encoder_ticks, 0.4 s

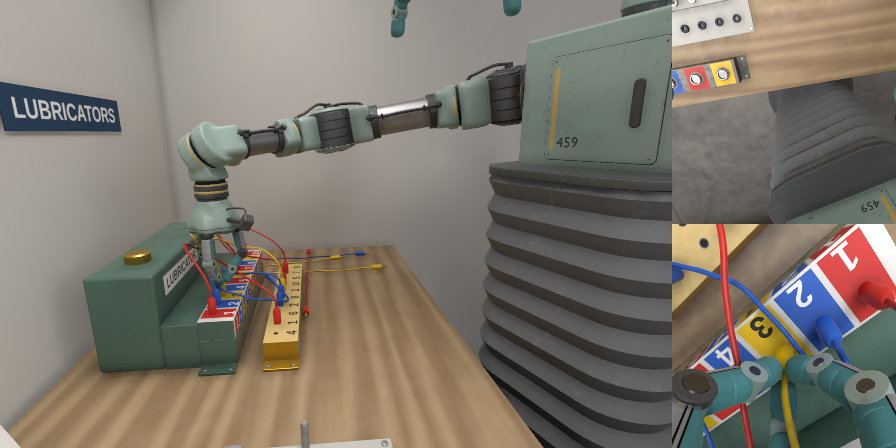R joints 79 37 -84 58 115 -103 53, 618 -346 124, 0 0 -100, 100 0 0, 4, tips 0 -10 146, 9 4 147, -9 5 146. L joints 129 9 -84 85 -98 129 -53, 382 -22 519, 0 0 -100, 0 -100 0, 142, tips 0 82 147, 71 -41 147, -71 -41 147. Torso joints 479. Base. Camera 688 376 384, -39 -89 -23, -91 40 -3
2951,2473,1096,2710,3357,877,2651,4,0,-10,146,9,4,147,-9,5,146,3519,2146,1089,3021,938,3514,1447,142,0,82,147,71,-41,147,-71,-41,147,479,0,0,2048

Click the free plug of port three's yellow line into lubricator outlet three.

2951,2472,1096,2708,3357,876,2651,33,0,-22,147,23,13,146,-22,13,146,3518,2147,1089,3021,937,3513,1446,142,0,82,147,71,-41,147,-71,-41,147,479,0,0,2048
